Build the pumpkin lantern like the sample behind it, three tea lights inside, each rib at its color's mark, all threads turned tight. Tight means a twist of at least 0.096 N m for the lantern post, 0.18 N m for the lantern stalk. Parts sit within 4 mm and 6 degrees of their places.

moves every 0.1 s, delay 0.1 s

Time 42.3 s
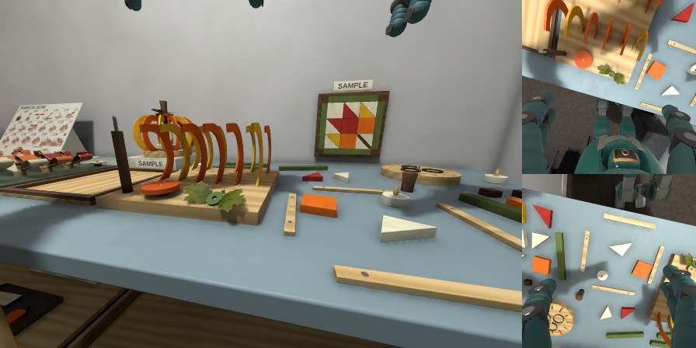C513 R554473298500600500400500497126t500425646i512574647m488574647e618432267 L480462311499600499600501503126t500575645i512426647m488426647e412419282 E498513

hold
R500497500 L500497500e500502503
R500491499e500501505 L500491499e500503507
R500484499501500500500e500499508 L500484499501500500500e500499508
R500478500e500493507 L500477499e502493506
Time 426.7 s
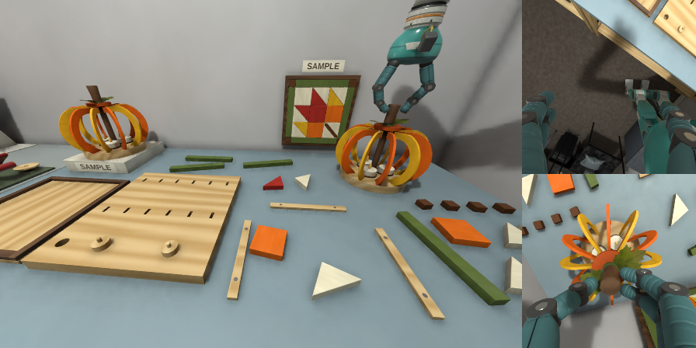C528 R583511362501600500401501517026t500478645i512521646m488521646e616454296 L398478229500600499590500543126t500575645i512426647m488426647e385437158 E475529

R500500501500457500500
R500500501500456500500
R500500501499456500500
R500500500499457500500e499498501
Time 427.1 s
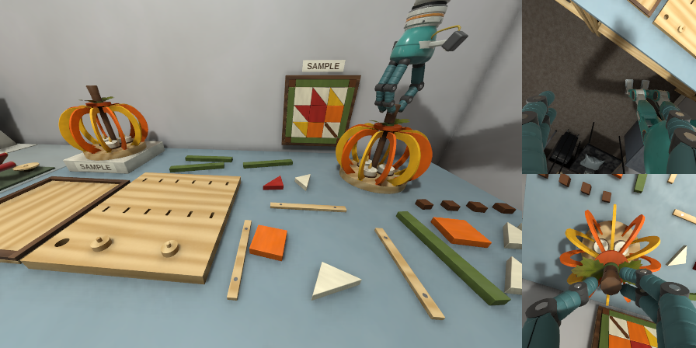C528 R583511362501600501412501453026t500478645i512521646m488521646e616455296 L398478229500600499590500543126t500575645i512426647m488426647e385437158 E475529

R499500500500457500500
R500500501500457500500
R500500501500457500500
R499500500500457501500
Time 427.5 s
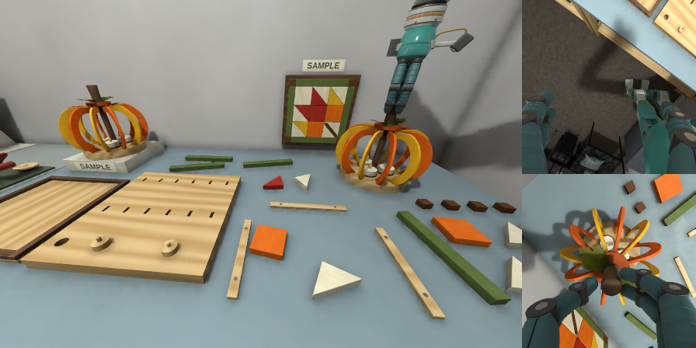C528 R583510362500600501457501410026t500478645i512521646m488521646e616454296 L398478229500600500590500543126t500575645i512426647m488426647e385437158 E475529

R499500500499457500500
R499500500500456500500
R499501500500456500500
R500500500500466500500
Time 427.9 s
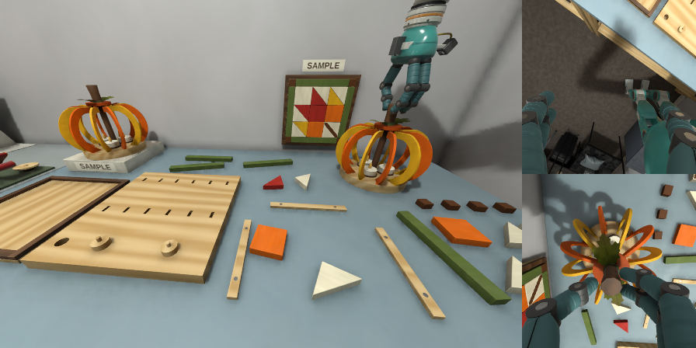C528 R582510362500600501521501402026t500478645i512521646m488521646e616455296 L398478229500600499590500543126t500575645i512426647m488426647e385437158 E475529

R500500500500484500500
hold
hold
R500500499t500504500i500497500m500496500
R500500499499500500500t500505500i500496500
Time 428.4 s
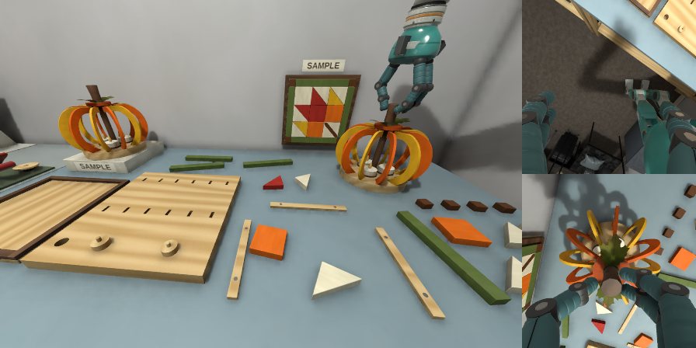C528 R582510362500600501535501406026t500478645i512521646m488521646e616456296 L398478229500600499590500543126t500575645i512426647m488426647e385437158 E475529

R500500499m500496500e499496500
Rt500505500i500496500m500495500
Rt500499500i500496500
R500500500500503500500t500501500i500500501m500499500
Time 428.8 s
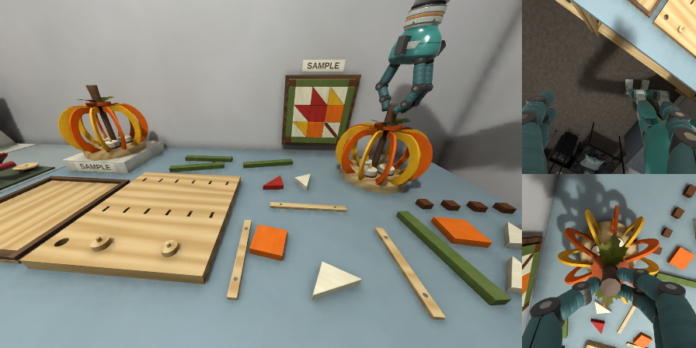C528 R582510362499600500535500406018t500482646i512517647m488517647e616455296 L398478229500600499590500543126t500575645i512426647m488426647e385437158 E475529

R500501500500518500500t500507497i500496498m500496498
R500502500501534500500t500515494i500492496m500492496
R501503500501542500500t500518492i500488495m500488495
R501502500500544500500
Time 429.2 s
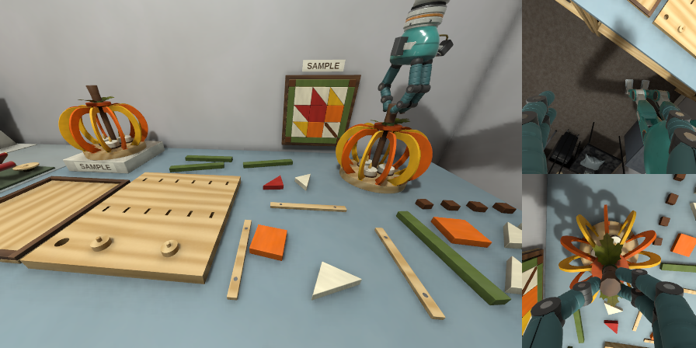C528 R582511362499600501501501400015t500483645i512516646m488515646e616455295 L398478229500600499590500543126t500575645i512426647m488426647e385437158 E475529

R501502500500543500500
R501502500500543500500
R501501500500543500500
R501501500500544500500e499497501
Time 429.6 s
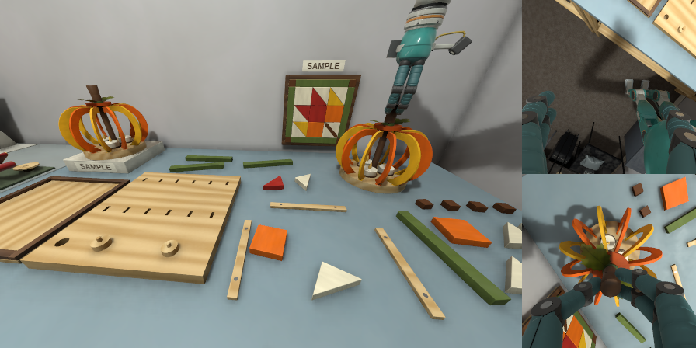C528 R583511362500600501440500420014t500484644i512515646m488515646e617455296 L398478229500600499590500543126t500575645i512426647m488426647e385437158 E475529

R501502500500543500500
R501502500500543499500
R501501500500544499500
R501501500500544500500
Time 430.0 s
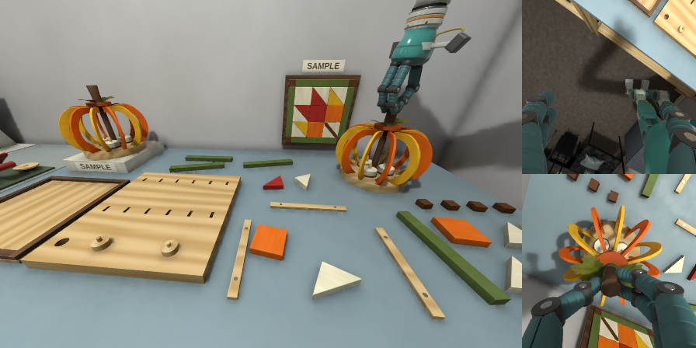C528 R583511362500600500404501472014t500484644i512515646m488515646e616454296 L398478229500600499590500543126t500575645i512426647m488426647e385437158 E475529

R501502499501543500500
R501502499501543500500
R501502500500544500500e499498501
R501502500500544500500
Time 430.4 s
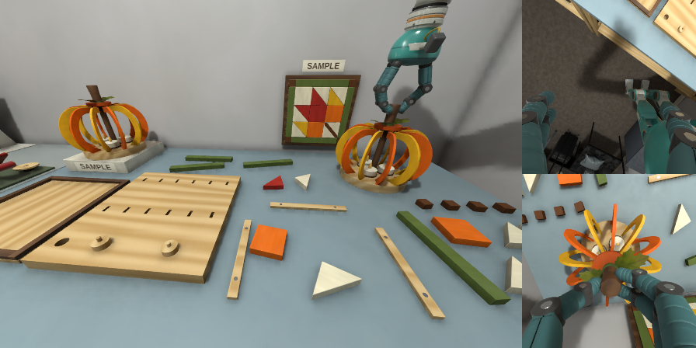C528 R583511361500600501407500536014t500484644i512515646m488515646e617454295 L398478229500600500590500543126t500575645i512426647m488426647e385437158 E475529

R501501500500543499500
R501501500500543499500
R500502500500544500500
R500502499500544500500
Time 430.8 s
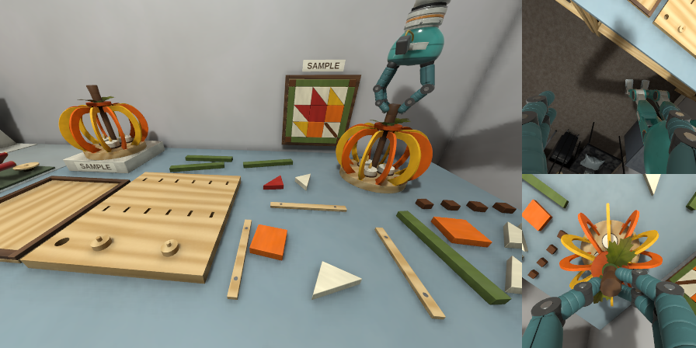C528 R583511361501600500448500585014t500484644i512515646m488515646e616454296 L398478229500600499590500543126t500575645i512426647m488426647e385437158 E475529

R501502500500543500500e500497499
R501502500500543500500
R501502500500544500500
R500502500500544499500
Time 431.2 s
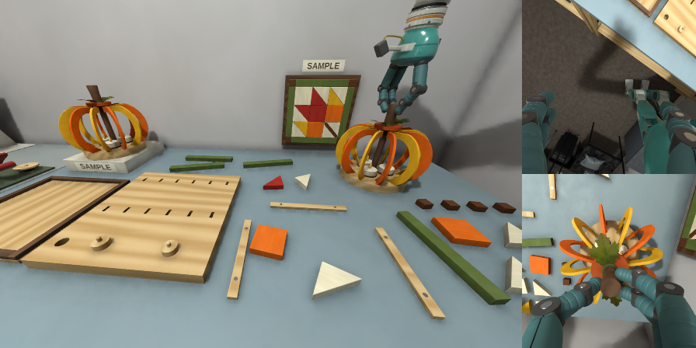C528 R583511361500600500510500599014t500484644i512515646m488515646e616453295 L398478229500600500590500543126t500575645i512426647m488426647e385437158 E475529

R500502500500543499500
R501502500500543500500
R501502500500543500500
R501502500500544500500
